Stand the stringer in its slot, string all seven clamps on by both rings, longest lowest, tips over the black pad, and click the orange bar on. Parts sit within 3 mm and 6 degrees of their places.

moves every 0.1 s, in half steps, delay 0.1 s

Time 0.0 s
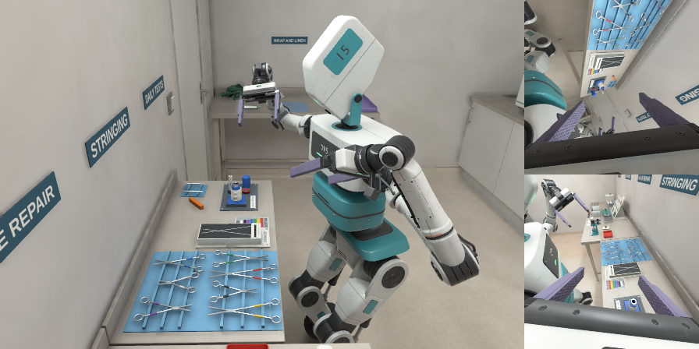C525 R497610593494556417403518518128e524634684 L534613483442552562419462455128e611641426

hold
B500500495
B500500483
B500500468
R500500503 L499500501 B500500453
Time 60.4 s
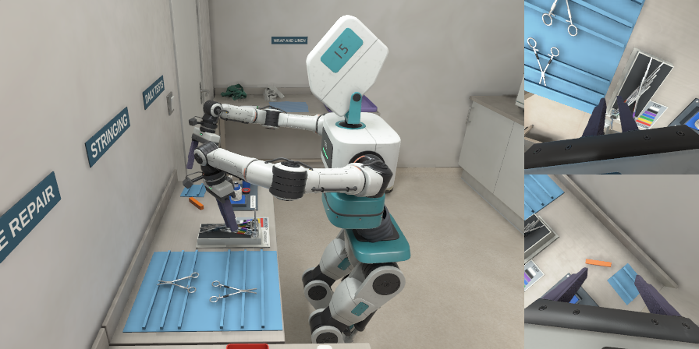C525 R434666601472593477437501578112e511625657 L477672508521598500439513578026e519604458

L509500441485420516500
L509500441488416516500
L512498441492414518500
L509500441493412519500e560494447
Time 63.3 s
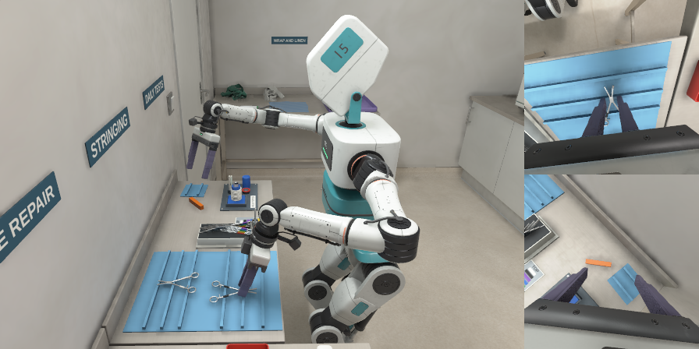C525 R434666600472593477437500578112e511625657 L486689457468595500501500400026e574622423

L500500500
hold
hold
hold
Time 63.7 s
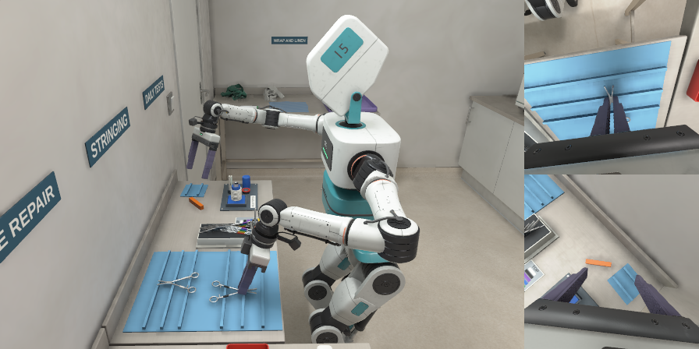C525 R434666600472593477437500578112e511625657 L486690457468595500500500400008e574622423

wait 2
L501480501500506500500
L500456506500516500500
L498438513500532500500
L494432524500548500500
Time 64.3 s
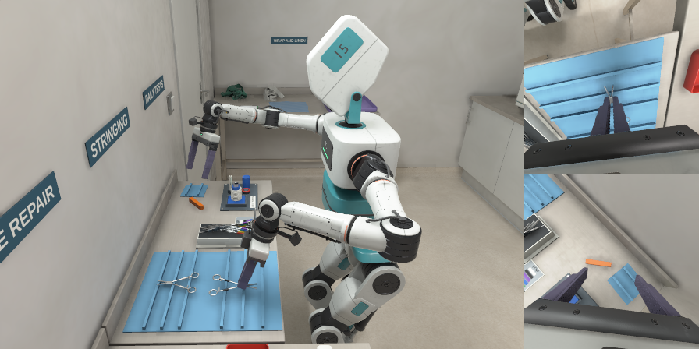C525 R434666600472593477437500578112e511625657 L486681458468595504487500401008e575621423

L494436541500564500500
Re499500501 L493442555500574500500e467470505
L489452566500582500500e456460510
L489464572500588500500e444460515
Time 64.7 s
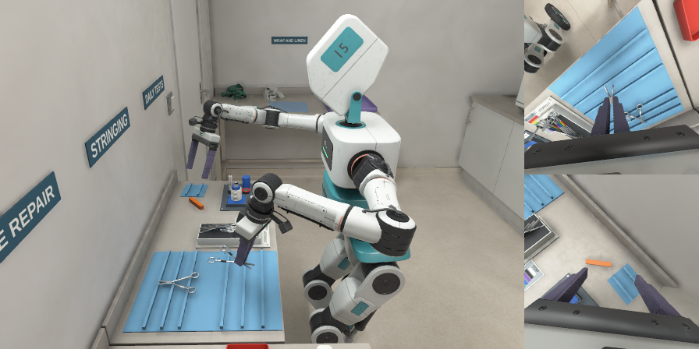C525 R434665600472593477437500578112e511626657 L484669470475595520438500422008e568615424

L490474576500594500500
L491482577500600500500
L491488577500602500500
L491494577501604501500
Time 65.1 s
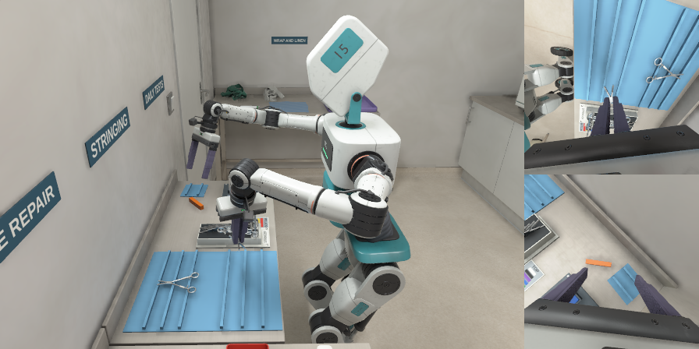C525 R434665600472593477437500578112e511626656 L482664486496595531401501484008e551607430

L493498576501604501500e408478556
L493500573501602501500e407478567
L492500572501600501500e409484576
L490500570501596501500e415494582
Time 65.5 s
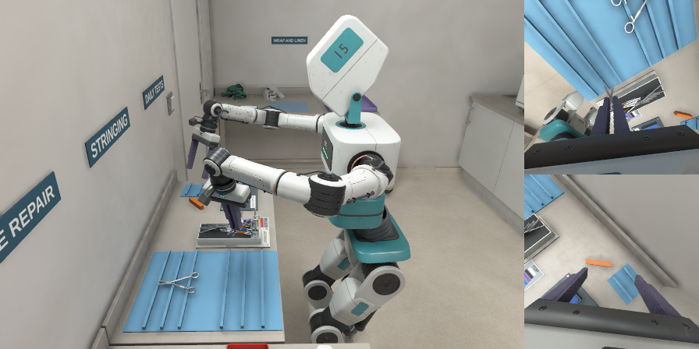C525 R434666600472593477437500578112e511626656 L480664503519595526419500558008e531603445

L488502570500590503500e423494588
L486502569500584503500e433494593
L486502569501576501500
L486504566501566501500
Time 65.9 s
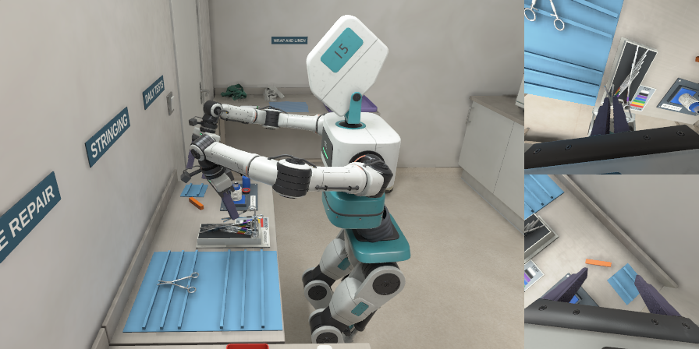C525 R434666601472593477437500578112e511626656 L477664518531595510470500595008e515603465

L487508555500552500500
L489510539499538501500
L496508520501520501500
hold
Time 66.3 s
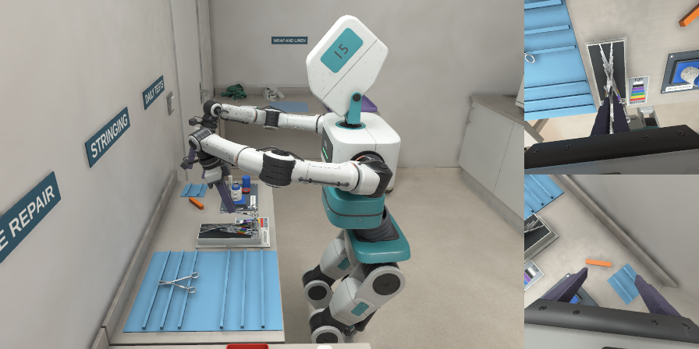C525 R434666601472593477437500578112e511626656 L475666527532595500499500600008e510604477

hold
hold
L500508500499500499500
L500518500
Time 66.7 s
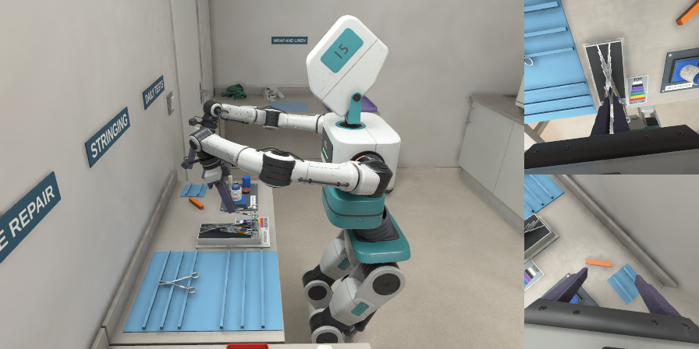C525 R434666600472593477437500578112e511626656 L475666527532595501499500600008e510604477

L500530500
L500538500
L500540500
L500538500
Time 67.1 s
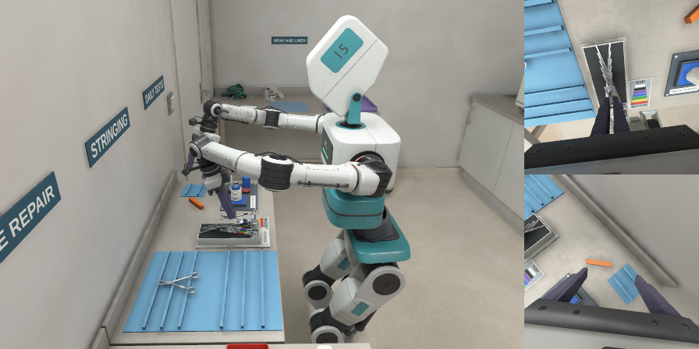C525 R434666600472593477437500578112e511626656 L475674527533595500499500600008e509608476

L500532500
L500522500
L500510500
hold
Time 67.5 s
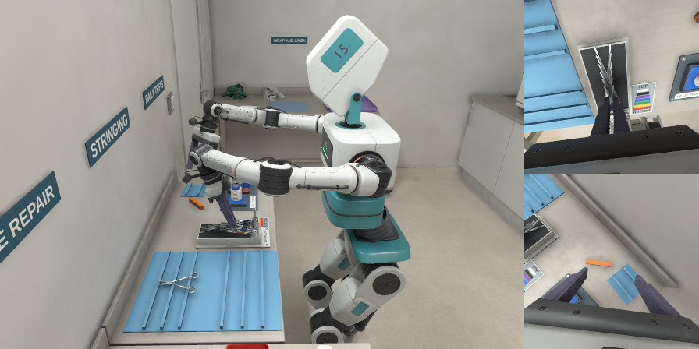C525 R434666600472593477437500578112e511626656 L476679527533595500499500600008e509610476

hold
L500500500500500500518
hold
hold
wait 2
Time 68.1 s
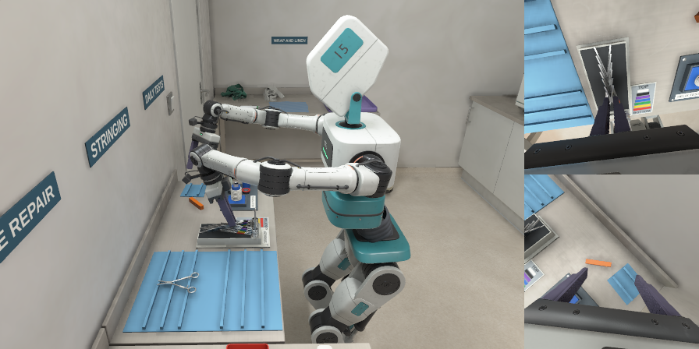C525 R434666600472593477437500578112e511626656 L475679527533595500499500600026e509610476

hold
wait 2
L496482496500500503500
L488464484500500506500e506472495
L470464457499500511500
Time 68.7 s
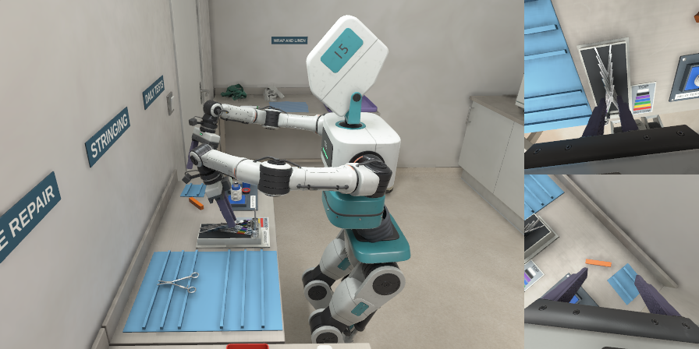C525 R434666600472593477437500578112e511626656 L475676526531595500499500600026e509608475

L450476432500500518500
L437486412500500524500
L429492403500500530500
L426496400498500534500
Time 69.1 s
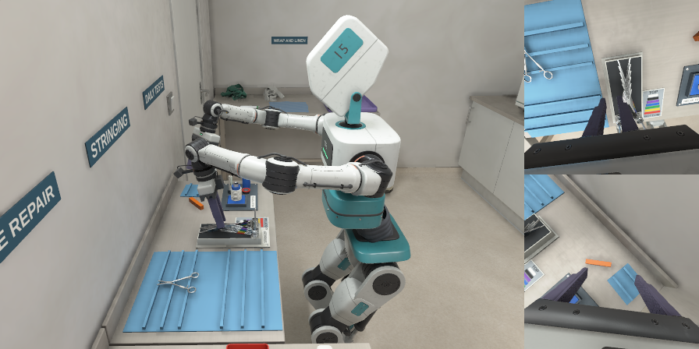C525 R434666600472593477437500578112e511626656 L463672510517599500499500600026e514605465

L426498400499500535500
L426502400499500535500
L426508400499500535500
L428516401498500534500e531512456
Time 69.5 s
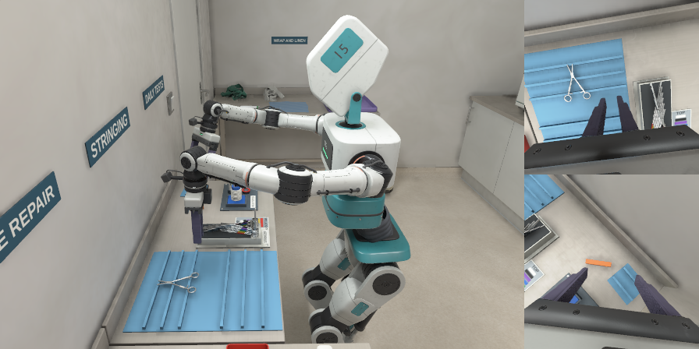C525 R434666600472593477437500578112e511626656 L447672488491600500499500600026e522607453

L429526405498500534500
L439542420500500530500
L454556439500500524500
L472554466499500520500
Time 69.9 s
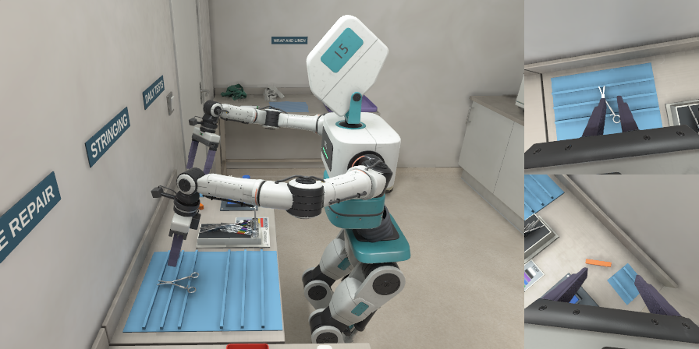C525 R434666600472593477437500578112e511626657 L433679469468595500500500600026e527613446

L489544488498498513500
L497524500500498506500
L499508501
hold
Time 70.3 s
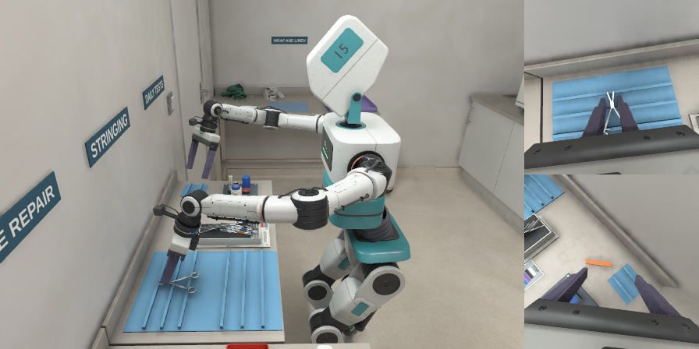C525 R434666600472593477437500578112e511626657 L431687466461592499499500600026e528616444

hold
L501506499
L501512499
L501514499
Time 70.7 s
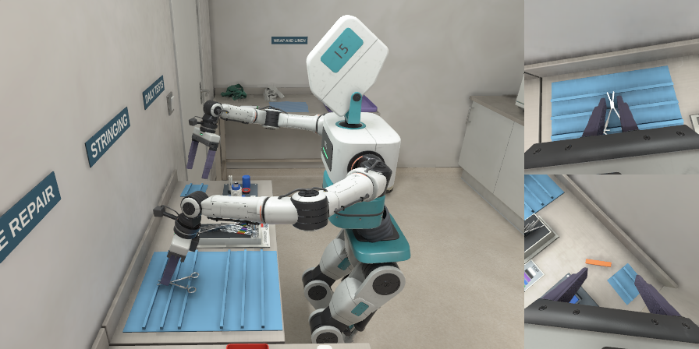C525 R434666600472593477437500578112e511626656 L431688466461592499499500600026e528616444

L500512500
hold
hold
L500500500500500500474
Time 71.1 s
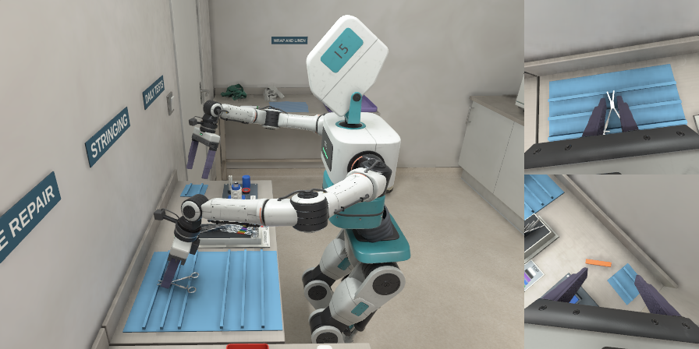C525 R434666600472593477437500578112e511626656 L431689466461592499499500600026e528617444

hold
hold
hold
hold
hold
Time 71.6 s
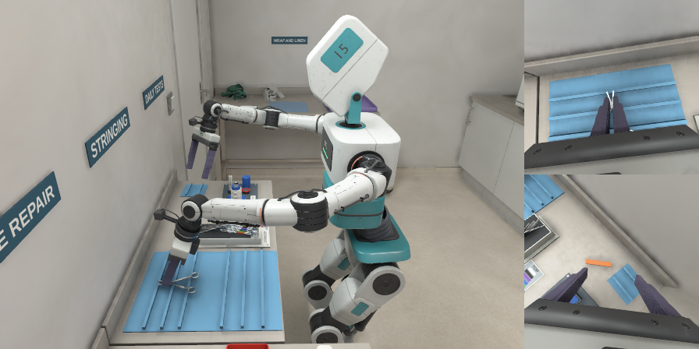C525 R434666600472593477437500578112e511626656 L431689466461592499499500600008e528617444

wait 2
L501482501
L503460503
L508436512
L516422524
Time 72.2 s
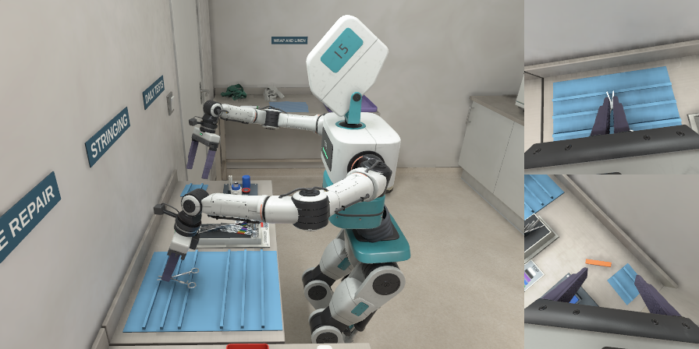C525 R434666600472593477437500578112e511626656 L432682467461592499499500600008e529614444

L530422543
L546432561e514462495
L558448577e511466498
L563466586e508474500
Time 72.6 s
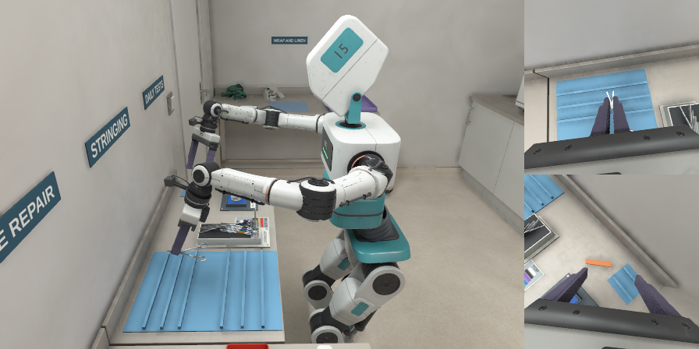C525 R434666600472593477437500578112e511626656 L441667480461592499499501600008e532606442

L564482590
L566490591
L566496591500502497500
L566500591
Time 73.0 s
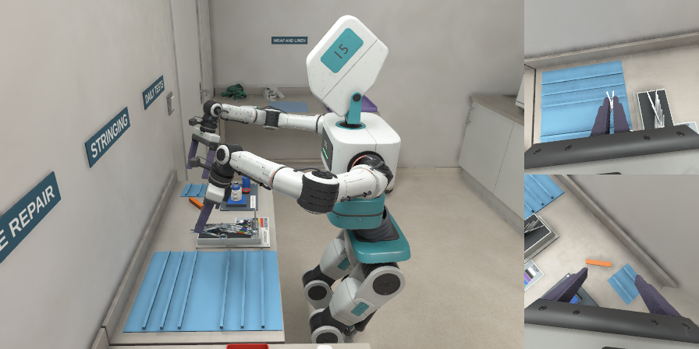C525 R434666600472593477437500578112e511626656 L455664499461592499499501600008e531603444

L567502593
L566504591e475474535
L559504584
L550504571
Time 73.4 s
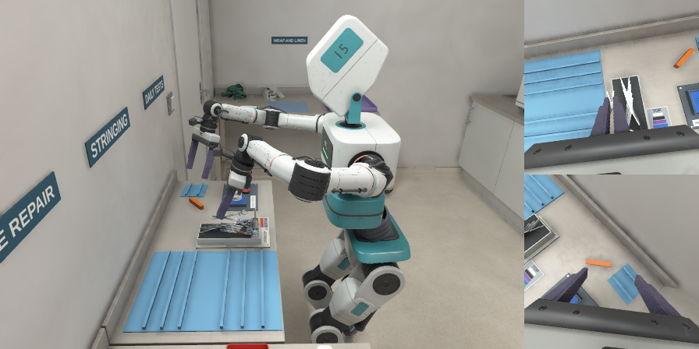C525 R434665600472593477437500578112e511626656 L469664519461592499499501600008e526598451

L538508552
L525510534
L512508516
hold
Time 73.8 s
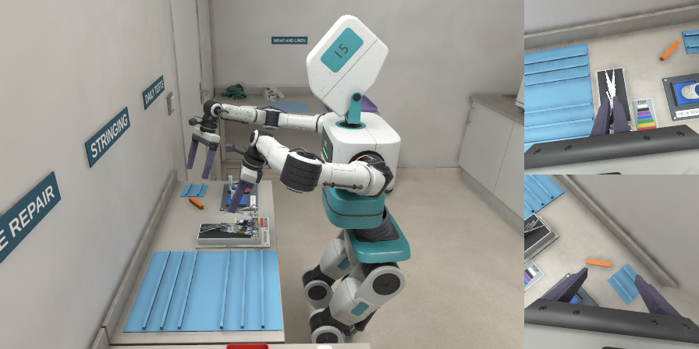C525 R434666600472593477437500578112e511626656 L475666527461592499499501600008e523597456

hold
hold
L500508500
L500516500
